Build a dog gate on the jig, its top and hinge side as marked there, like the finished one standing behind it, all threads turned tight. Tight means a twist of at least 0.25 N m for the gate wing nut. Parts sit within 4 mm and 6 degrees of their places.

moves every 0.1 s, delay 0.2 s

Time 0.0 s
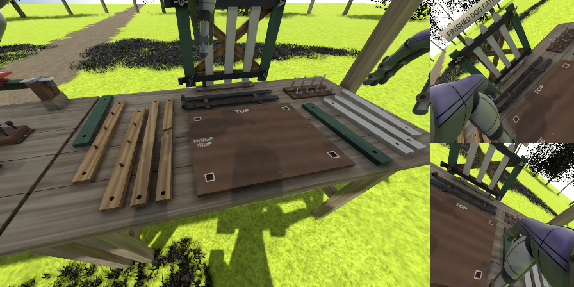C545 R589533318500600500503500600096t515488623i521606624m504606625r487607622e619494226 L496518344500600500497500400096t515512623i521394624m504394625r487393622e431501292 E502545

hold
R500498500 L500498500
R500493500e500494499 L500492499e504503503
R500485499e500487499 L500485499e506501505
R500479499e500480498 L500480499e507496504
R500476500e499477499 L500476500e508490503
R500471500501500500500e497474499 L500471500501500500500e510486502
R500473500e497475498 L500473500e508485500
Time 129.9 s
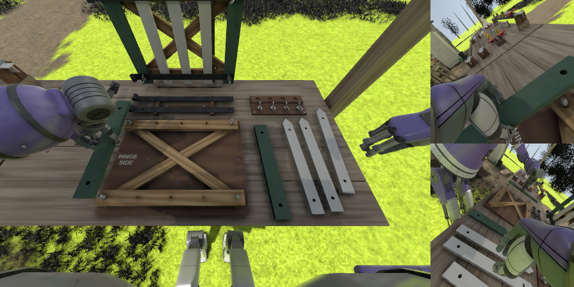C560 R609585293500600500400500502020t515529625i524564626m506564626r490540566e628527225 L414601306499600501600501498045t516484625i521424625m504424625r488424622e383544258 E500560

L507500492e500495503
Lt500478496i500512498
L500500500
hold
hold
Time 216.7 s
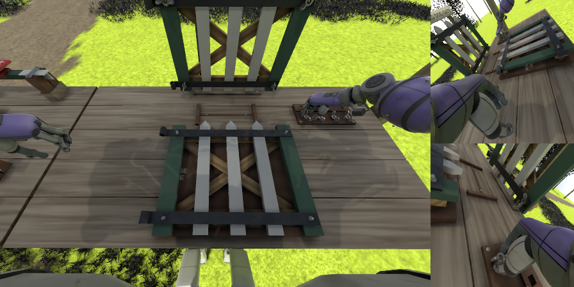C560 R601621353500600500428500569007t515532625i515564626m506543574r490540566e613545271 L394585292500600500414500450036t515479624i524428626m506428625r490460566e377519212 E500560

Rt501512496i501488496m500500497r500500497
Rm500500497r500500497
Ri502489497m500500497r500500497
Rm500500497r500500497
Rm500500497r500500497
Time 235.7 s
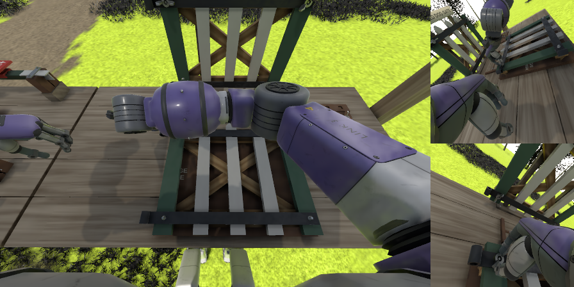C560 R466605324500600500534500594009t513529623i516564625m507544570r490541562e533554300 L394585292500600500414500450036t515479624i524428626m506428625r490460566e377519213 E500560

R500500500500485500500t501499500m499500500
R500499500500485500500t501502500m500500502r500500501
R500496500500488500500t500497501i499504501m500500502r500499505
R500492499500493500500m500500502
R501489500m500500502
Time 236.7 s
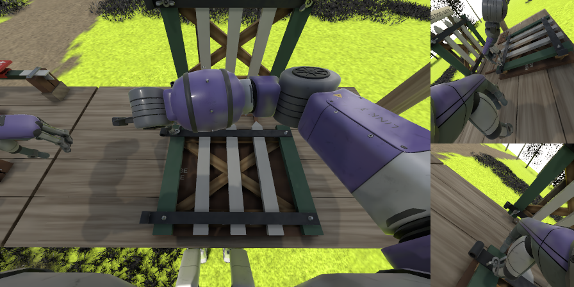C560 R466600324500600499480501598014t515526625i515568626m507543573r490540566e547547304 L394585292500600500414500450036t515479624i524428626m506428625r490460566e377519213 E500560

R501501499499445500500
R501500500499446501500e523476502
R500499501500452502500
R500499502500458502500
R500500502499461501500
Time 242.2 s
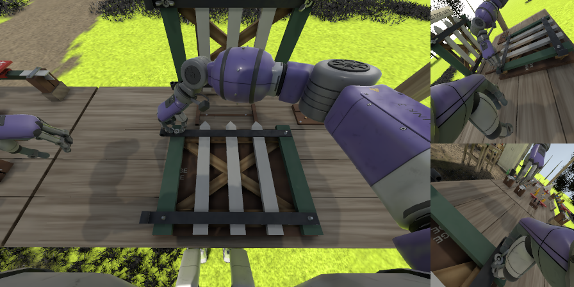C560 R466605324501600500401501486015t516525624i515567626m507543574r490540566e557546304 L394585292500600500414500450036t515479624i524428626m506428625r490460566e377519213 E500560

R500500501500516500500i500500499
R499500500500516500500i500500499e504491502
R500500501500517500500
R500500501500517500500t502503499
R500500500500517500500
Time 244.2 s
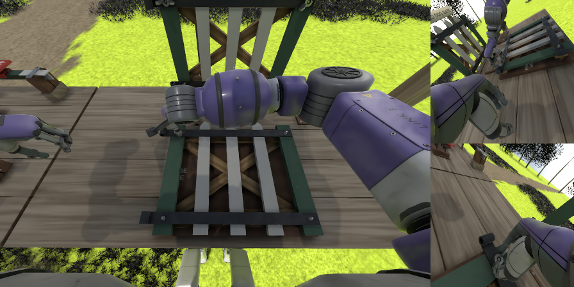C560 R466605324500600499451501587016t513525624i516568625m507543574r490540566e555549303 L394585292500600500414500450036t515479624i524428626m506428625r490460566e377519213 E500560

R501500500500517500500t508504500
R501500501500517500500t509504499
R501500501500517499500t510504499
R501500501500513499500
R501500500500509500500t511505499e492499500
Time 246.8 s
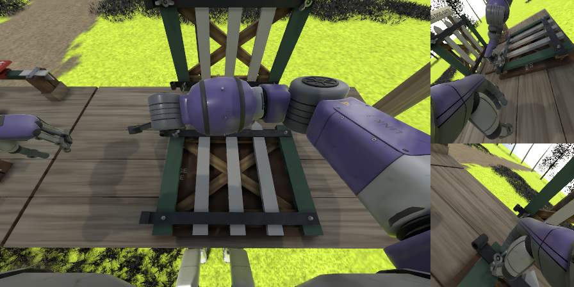C560 R467604324500600499469500595015t523526624i514569625m507543574r490540566e552550303 L394585292500600500414500450036t515479624i524428626m506428625r490460566e377519212 E500560

R555490509500495500500t492497501i500499500e558489493
R565501511500496500500t487495502e566491485
R564502511499495500500t488496502e564491479
R564502511499495500500t493498500i501500500e562491473
R563502510500495500500e555490470
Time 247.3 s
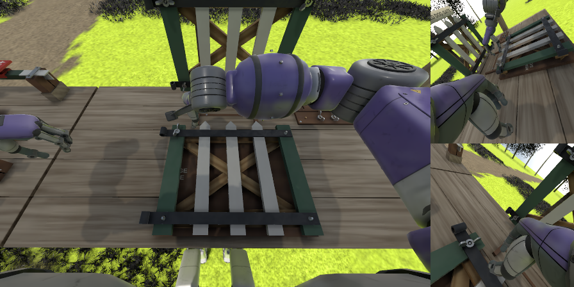C560 R491595328500600500458500591016t520526624i514569625m507543574r490540566e581543298 L394585292500600500414500450036t515479624i524428626m506428625r490460566e377519212 E500560

R564501511500495500500
R564502511500495500500t499500500
R564501512500496500500
R564502512500496499500
R564501512500495499500e529486465
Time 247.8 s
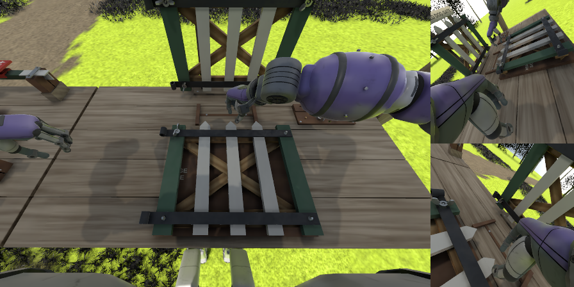C560 R524596334499600500449500586017t515524624i515570625m507543574r490540566e607538280 L394585292500600500414500450036t515479624i524428626m506428625r490460566e377519212 E500560

R563502511500495500500e523487468
R565501511500495500500
R565502511500495499500
R563502511500495499500
R564502511500495499500
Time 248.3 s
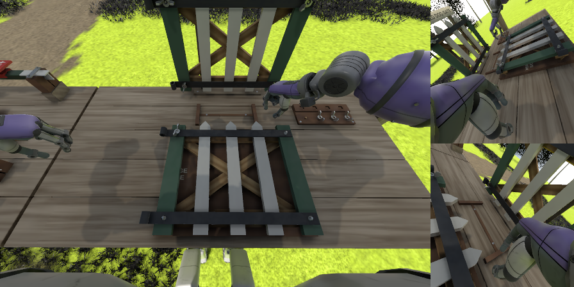C560 R558597340499600500442500582017t515525624i515570625m507543574r490540566e619533264 L394585292500600500414500450036t515479624i524428626m506428625r490460566e377519213 E500560

R564502511500494500500
R563501511500494500500
R563502511500495499500
R563503511500495499500e496502509
R559508511500495499500
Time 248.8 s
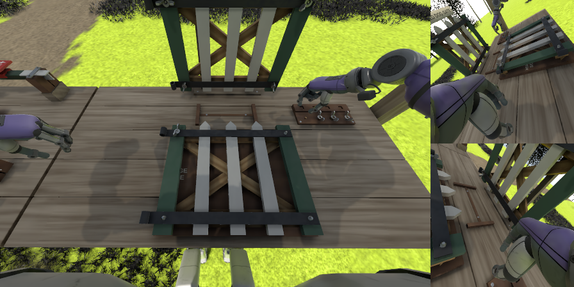C560 R591598346500600500435500576017t515525624i515570625m507543574r490540566e621534259 L394585292500600500414500450036t515479624i524428626m506428625r490460566e377519213 E500560

R554514510501495499500
R535525506
R518533502
R505531501
R501521500500500499500
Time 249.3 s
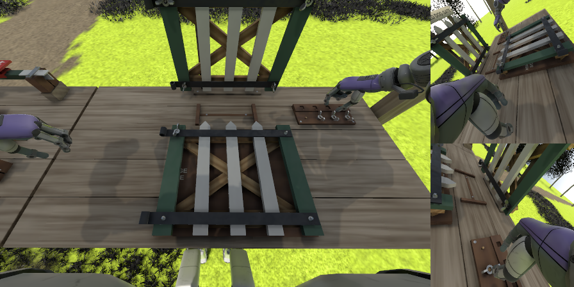C560 R616605350500600500430500571017t515525624i515570625m507543574r490540566e616540268 L394585292500600500414500450036t515479624i524428626m506428625r490460566e377519212 E500560

R500511500
hold
hold
hold
hold
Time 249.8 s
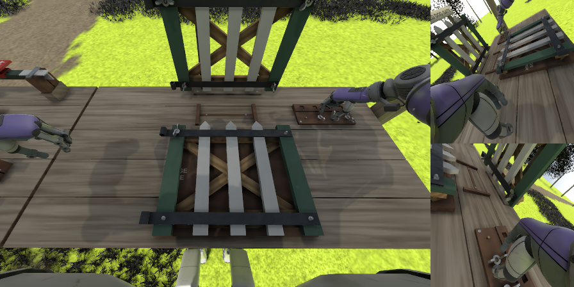C560 R617613350500600500430500571017t515525624i515570625m507543574r490540566e614543269 L394585292500600500414500450036t515479624i524428626m506428625r490460566e377519212 E500560

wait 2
R499505504500499500500
R497510508500498501500
R497514507499498501500
R499515504
R500514502
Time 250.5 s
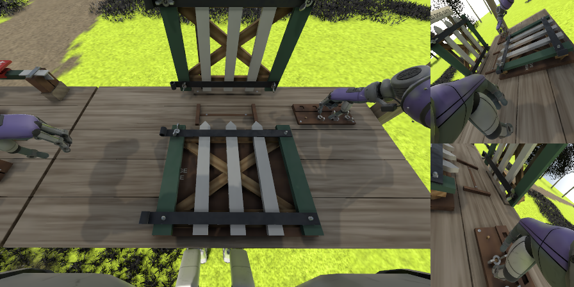C560 R616616352499600500428499570017t515525624i515570625m507543574r490540566e610546274 L394585292500600500414500450036t515479624i524428626m506428625r490460566e377519212 E500560

R500511500
R500506500
hold
hold
R500500500
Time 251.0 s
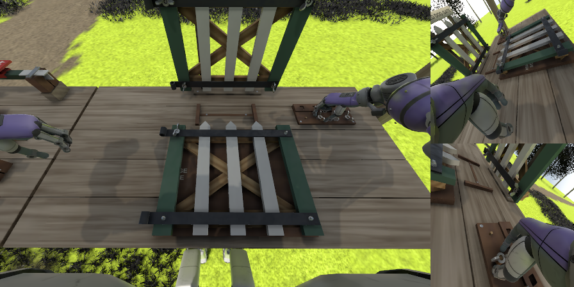C560 R616621353499600499428500570017t515525624i515570625m507543574r490540566e607549277 L394585292500600500414500450036t515479624i524428626m506428625r490460566e377519212 E500560

Rt500502500i500499500
Rt500504500i500497500
hold
Rt500504500i500497500
Rt500503500i500497500
Rt500503500i500497500
Rt500503500i500497500
Rt500503500i500497500
Rt500499500i499500500
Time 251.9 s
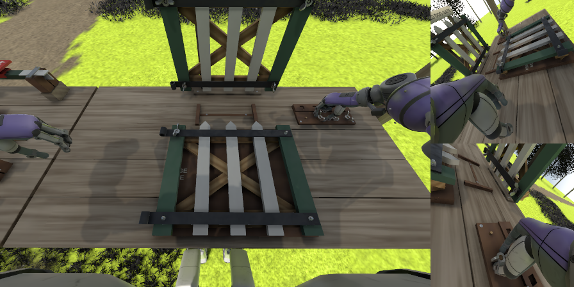C560 R616621353499600499428500570008t515531624i516564625m507543574r490540566e607549277 L394585292500600500414500450036t515479624i524428626m506428625r490460566e377519212 E500560

Rt500503499i500497499
Rt500508498i501492498m500500497r500500497
Rt501511497i502490497
Rm500500497r500500497
Rt501511497i501490497m500500497r500500497
Rm500500497
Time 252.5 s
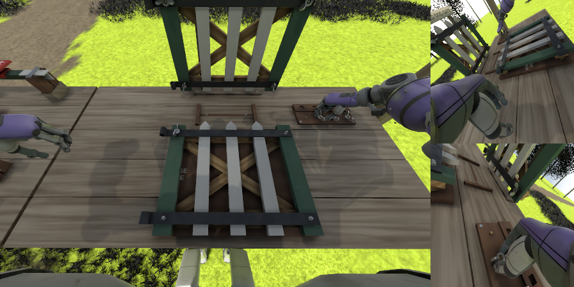C560 R616621353499600499428500570006t515532624i516563625m507543571r490540563e607549277 L394585292500600500414500450036t515479624i524428626m506428625r490460566e377519212 E500560

Rm500500497r500500497
Rm500500497r500501497
R500498500
R500489500m500500497r500501498
R500477500
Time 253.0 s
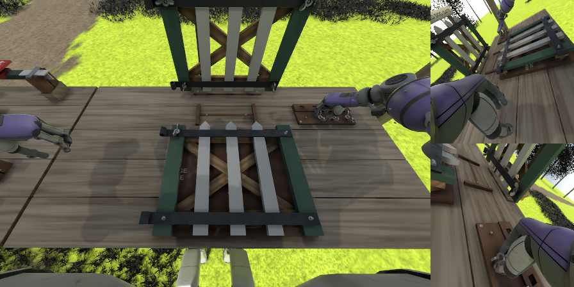C560 R616621353499600499428500570006t515532624i515563625m507544567r490541558e607548277 L394585292500600500414500450036t515479624i524428626m506428625r490460566e377519212 E500560

R500464500e515477488
R500456499m500501498r500501499
R500455500
R500462500
R500471500
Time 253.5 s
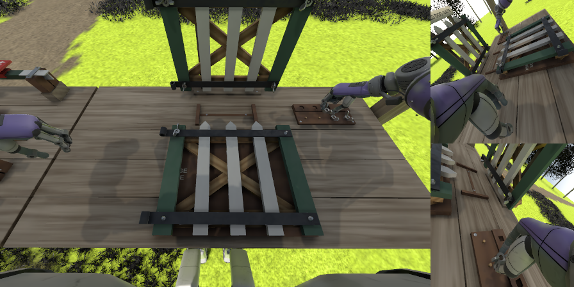C560 R616603353500600500428500570006t515532624i515563625m507544563r490542556e614539271 L394585292500600500414500450036t515479624i524428626m506428625r490460566e377519213 E500560

R500480500
R500490500
hold
R500500500
hold
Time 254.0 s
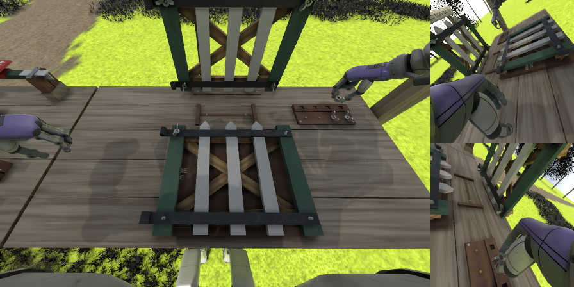C560 R616594353500600499428500570006t515532624i515563625m507545563r490543556e616535269 L394585292500600500414500450036t515479624i524428626m506428625r490460566e377519212 E500560

B499500500
B492500500
B479500500
B464500500
B450500500
B442501500
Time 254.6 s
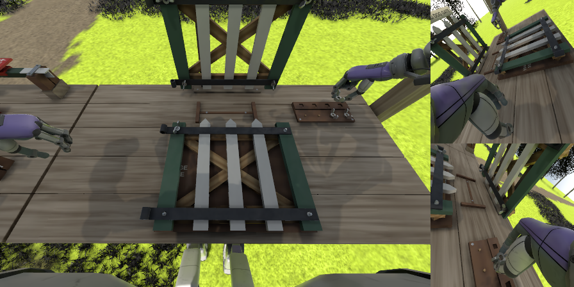C561 R616594353499600499428500570006t515532624i515563625m507545563r490543556e616535268 L394585292500600500414500450036t515479624i524428626m506428625r490460566e377519211 E500560

R500499498501500500500 B439501500
B441500500
B450500500
B460500500
B475500500
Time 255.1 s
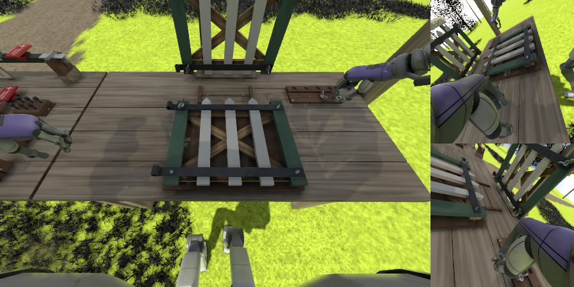C560 R616594353499600500428499570006t515532624i515563625m507545563r490543556e616535270 L394585292500600500414500450036t515479624i524428626m506428625r490460566e377519213 E500560

B489500500
hold
hold
hold
R500499499
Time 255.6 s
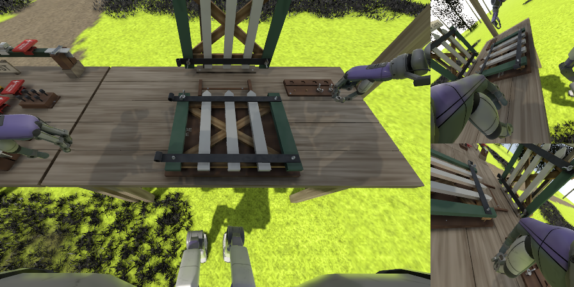C560 R616594353499600500428500570006t515532624i515563625m507545563r490543556e616535269 L394585292500600500414500450036t515479624i524428626m506428625r490460566e377519212 E500560

hold
hold
hold
R489500496500496500500
R476500491500490500500
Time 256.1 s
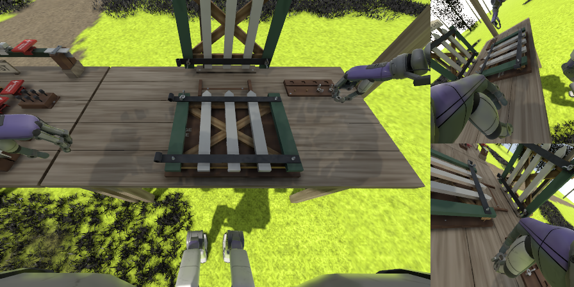C560 R616594353499600500428500570006t515532624i515563625m507545563r490543556e616535269 L394585292500600500414500450036t515479624i524428626m506428625r490460566e377519212 E500560

R462500486500485500500
R451500482500481500500
R444500479500478500500
R441500478500476500500e501498499
R441500478499476501500e498498505
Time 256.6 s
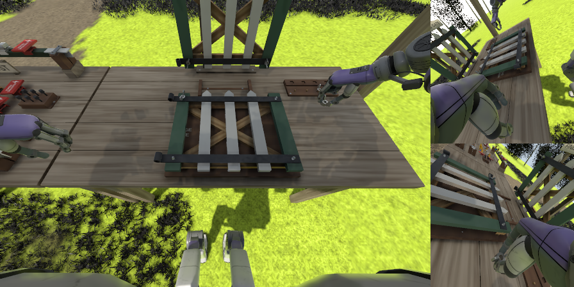C560 R595594345500600500412500547006t515532624i515563625m507545563r490543556e619535265 L394585292500600500414500450036t515479624i524428626m506428625r490460566e377519212 E500560

R440500479499476501500e495501509
R440501479500476501500e493503512
R438500478500475500500
R439500478500476500500
R439500478499476501500
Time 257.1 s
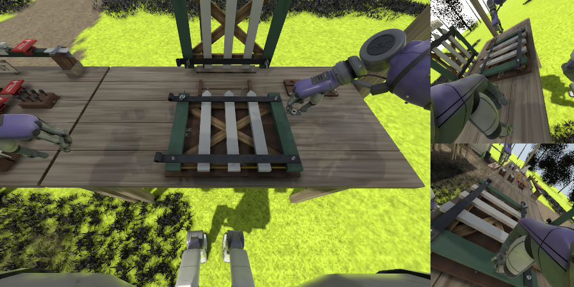C560 R564594334500600500400500504006t515532624i515563625m507545563r490543556e616535269 L394585292500600500414500450036t515479624i524428626m506428625r490460566e377519212 E500560

R440501478499476501500e480504526
R440500478500476500500e476503529
R440500478500476500500e471504531
R440501478500476500500e466506532
R439500478500476501500e460506533
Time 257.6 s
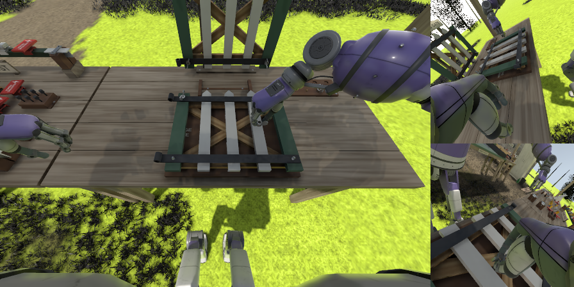C560 R532594322500600500408500461006t515532624i515563625m507545563r490543556e604538283 L394585292500600500414500450036t515479624i524428626m506428625r490460566e377519212 E500560

R440500478500476501500e456506531
R439500478500476500500e449505530
R441500479500477500500e444504527
R441500478500476500500e440504523
R441500478500476500500e436503519
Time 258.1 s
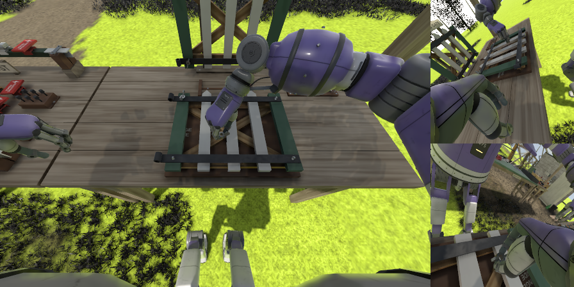C560 R500595310500600500433500426006t515532624i515563625m507545563r490543556e579541300 L394585292500600500414500450036t515479624i524428626m506428625r490460566e377519213 E500560

R443500479500478500500e435502513
R446501480500479501500e436502507
R453505482500481501500e442503501
R464509487500486500500
R478513492500492500500
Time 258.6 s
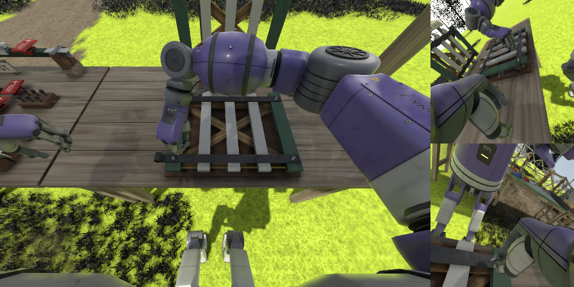C560 R472595299500600500468500405006t515532624i515563625m507545563r490543556e546542305 L394585292500600500414500450036t515479624i524428626m506428625r490460566e377519212 E500560

R491515497500496501500
R498510499
hold
hold
hold
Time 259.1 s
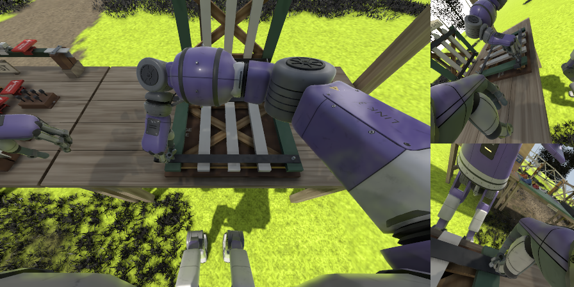C560 R466601297500600500476500403006t515532624i515563625m507545563r490543556e538545304 L394585292500600500414500450036t515479624i524428626m506428625r490460566e377519212 E500560

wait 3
R502506502
R503511504500500499500
R502512503
R501509501500503499500
R500505500500520500500e519502502
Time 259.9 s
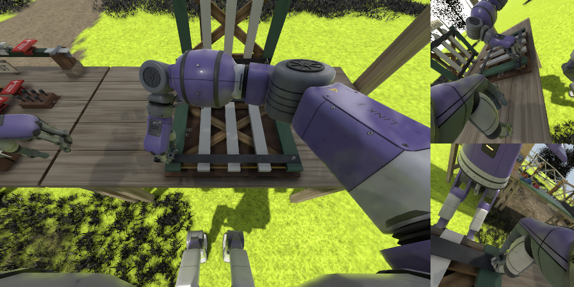C560 R467604298500600500476500403006t515532624i515563625m507545563r490543556e537547303 L394585292500600500414500450036t515479624i524428626m506428625r490460566e377519212 E500560

R501502500500538500500e538501503
R501500500501546501500
R500500500500548501500
R500500500500547500500e536492500
R500501500500544500500
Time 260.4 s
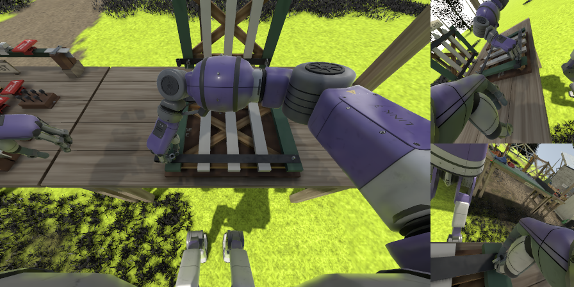C560 R467606298501600500430501429006t513533624i515563625m507545563r490543556e554547304 L394585292500600500414500450036t515479624i524428626m506428625r490460566e377519213 E500560

R500501499500543501500e523502496
R500500498499544501500e519524490
R500500499499545501500
R499500500500548500500e501533487
R499500500501549500500
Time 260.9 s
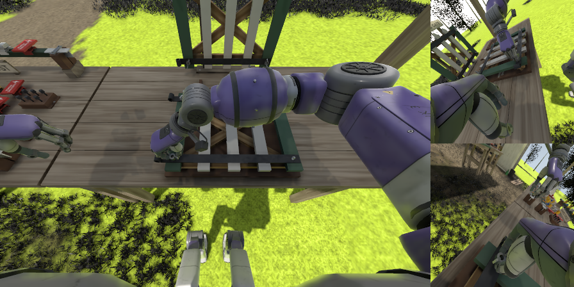C560 R467605297500600499400500500006t513533624i515563625m507545563r490543556e565551301 L394585292500600500414500450036t515479624i524428626m506428625r490460566e377519212 E500560

R499500500501550500500
R499500501500537500500
R499500501500519500500
hold
R500500500t504511497i501491498
